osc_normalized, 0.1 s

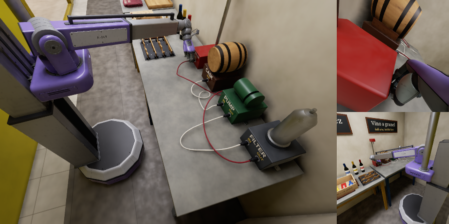R 794 104 863, 7 -12 -99, -19 -98 10, 9, tips 14 34 121, 23 60 122, 5 57 122, -8 29 65, -17 31 57. Base. Camera 295 -737 1522, 22 55 -80, 94 -35 1

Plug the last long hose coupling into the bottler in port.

[0.019, 0.001, -0.003, 0.054, -0.005, -0.002, 1.00, 0.000, 0.000, 0.000, 0.000, 0.000, 0.000, 0.000, 0.000, 0.000, 0.000, 0.000, 0.000, 0.000, 0.000, 0.000, 0.000, 0.000, 0.000]
